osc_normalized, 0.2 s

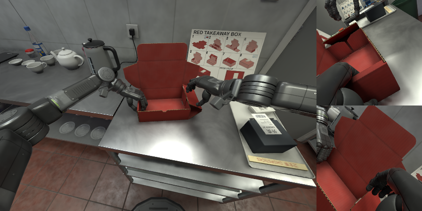R 523 -147 938, 30 20 -93, 81 46 36, 55, tips 15 12 125, 21 82 126, 4 82 125, -12 83 122, -28 85 109. L 546 96 819, -17 -16 -97, -5 99 -16, 3, tips 17 -38 122, 20 -56 125, 4 -56 124, -12 -56 121, -28 -57 109. Base. Head 0 38. Camera 151 -1 1277, 69 1 -73, 1 -100 0

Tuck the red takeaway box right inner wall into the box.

[0.024, -0.044, 0.004, 0.018, -0.011, 0.231, -0.16, 0.000, 0.000, 0.000, 0.000, 0.000, 0.000, 0.000, 0.000, 0.000, 0.000, 0.000, 0.000, 0.000, 0.000, 0.000, 0.000, 0.000, 0.000, 0.000, 0.000, 0.000, 1.00, 0.000, 0.000, 0.000, 0.000, 0.000, 0.000, 0.000, 0.000, 0.000, 0.000, 0.000, 0.000, 0.000, 0.000, 0.000, 0.000, 0.000, 0.000, 0.000, 0.000]
